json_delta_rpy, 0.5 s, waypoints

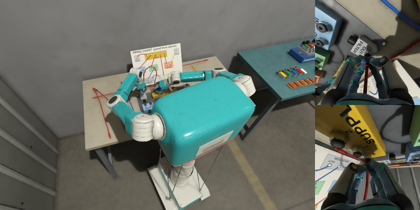R 519 -12 71, 44 53 -72, -22 85 48, 1, tips 0 -2 120, 6 0 123, 0 12 121, -12 0 121. L 542 92 73, 5 -18 -98, 33 93 -15, 4, tips 0 7 122, 8 0 122, 0 -10 123, -10 0 122. Base. Camera -328 397 1075, 55 -28 -79, -44 -90 1

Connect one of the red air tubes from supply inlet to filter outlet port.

{"right": {"position": {"x": 1.0, "y": 0.1, "z": -0.5}, "rotation": {"roll": -0.2, "pitch": 0.3, "yaw": -0.1}, "grip": 0.07, "thumb": {"thumb_x": 0.0, "thumb_y": -5.8, "thumb_z": -0.5}, "index": {"index_x": 7.8, "index_y": 0.0, "index_z": 1.5}, "middle": {"middle_x": 0.0, "middle_y": 3.8, "middle_z": 0.4}, "ring": {"ring_x": -3.9, "ring_y": 0.0, "ring_z": 0.4}}, "left": {"position": {"x": 0.9, "y": -0.1, "z": -0.6}, "rotation": {"roll": 0.1, "pitch": 0.0, "yaw": 0.0}, "grip": 0.09, "thumb": {"thumb_x": 0.0, "thumb_y": 4.4, "thumb_z": -0.5}, "index": {"index_x": 4.3, "index_y": 0.0, "index_z": -0.2}, "middle": {"middle_x": 0.0, "middle_y": -4.2, "middle_z": -0.2}, "ring": {"ring_x": -3.4, "ring_y": 0.0, "ring_z": -0.2}}, "base": {"forward": 0.0, "left": 0.1, "turn_left": 0.0}}
